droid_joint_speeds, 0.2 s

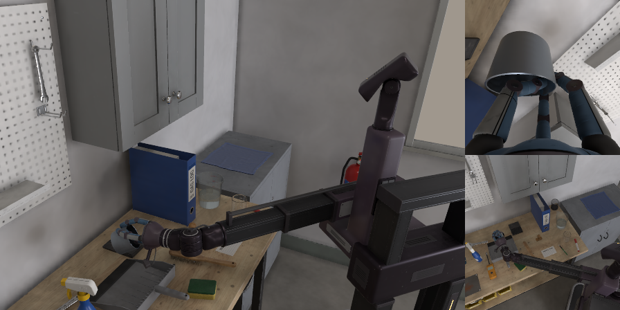R joints -96 182 206 -81 -48 71, 127 1007 234, 66 75 -11, -10 23 97, 5, tips 0 1 142, 12 11 150, -11 10 150. Torso joints 681. Camera -1042 1122 1063, 83 -35 -43, -37 -93 5

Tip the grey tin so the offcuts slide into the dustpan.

[0.00, 0.000, 0.000, 0.00, 0.00, 0.00, 1.00, 0.000, 0.000, 0.000, 0.000, 0.000, 0.000, 0.000, 0.000, 0.000, 0.000]
